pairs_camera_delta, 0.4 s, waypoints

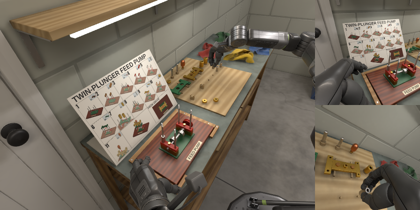R 312 -226 1001, 5 71 71, -40 -63 66, 4, tips 15 37 124, 24 55 125, 6 58 125, -9 41 57, -21 40 52. L 11 186 484, 36 22 91, 74 52 -42, 96, tips 15 12 123, 21 -106 124, 4 -106 125, -13 -107 122, -28 -104 102. Base. Camera 610, -8 -75 -65

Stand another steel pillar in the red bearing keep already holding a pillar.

R: position x=-49 y=+47 z=-87 rotation rx=+0.0 ry=-0.5 rz=-0.6 grip=-4 thumb thumb_x=+1 thumb_y=+10 thumb_z=-3 index index_x=-1 index_y=-6 index_z=-2 middle middle_x=+0 middle_y=-5 middle_z=-2 ring ring_x=-1 ring_y=+1 ring_z=-2 little little_x=+0 little_y=+1 little_z=-1 | L: position x=+0 y=+1 z=+0 rotation rx=+0.1 ry=+0.0 rz=+0.0 | base forward=+0 left=+0 turn_left=+0.0
